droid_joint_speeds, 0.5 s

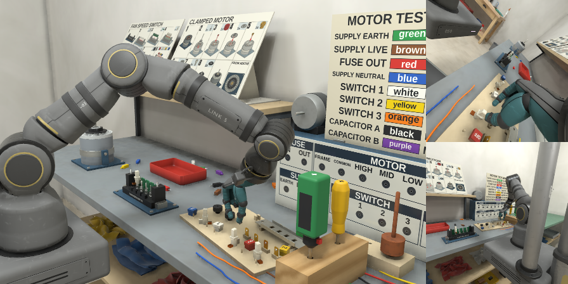R joints 17 44 -32 83 48 90 -144, 424 -194 79, 0 -1 -100, 10 99 -1, 9, tips 13 24 104, 13 55 106, 5 37 62. Torso joints 503. Base. Camera -135 -810 442, 61 76 -23, 78 -63 0

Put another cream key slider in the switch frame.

[0.00, -0.01, 0.00, 0.02, 0.00, -0.01, -0.01, 0.89, 0.000, 0.000, 0.000, 0.000, 0.000, 0.000, 0.000, 0.000, 0.000, 0.000, 0.000, 0.000, 0.000]
